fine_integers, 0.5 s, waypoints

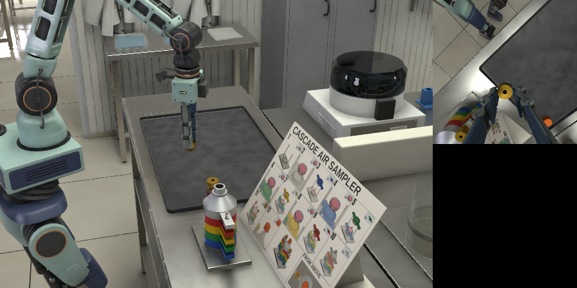R 329 -302 198, 0 1 -100, 76 65 1, 29. Base. Camera -413 -1474 910, 51 72 -47, 81 -58 -1
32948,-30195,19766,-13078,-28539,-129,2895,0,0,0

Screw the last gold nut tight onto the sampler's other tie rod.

28755,-46151,23371,-4405,-31107,-98,1931,2,-8,0
